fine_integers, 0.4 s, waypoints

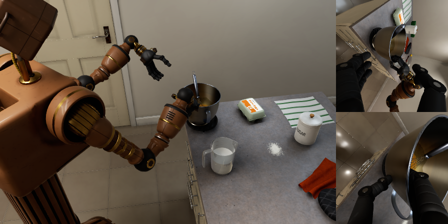R 655 -291 150, 48 22 -85, 87 2 49, 0, tips 0 -7 144, 23 12 146, 0 9 146, -23 12 146. L 724 -63 290, 14 -82 -56, 9 -55 83, 95, tips 0 57 145, 23 -56 147, 0 -56 147, -23 -56 147. Camera -360 -1019 1193, 58 51 -64, 62 -78 -5
65487,-29122,15043,19219,20871,7486,0,0,-705,14357,2303,1179,14590,0,852,14592,-2303,1208,14569,72368,-6260,28966,21594,1848,1004,9525,0,5730,14485,2303,-5565,14689,0,-5565,14689,-2303,-5564,14689

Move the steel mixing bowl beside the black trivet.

65507,-29055,14723,19177,20932,7613,16,0,1713,12917,2303,-562,13694,0,-368,14040,-2303,417,14300,72411,-6248,28950,21595,1849,999,9502,0,5770,14510,2303,-5567,14706,0,-5567,14706,-2303,-5567,14706
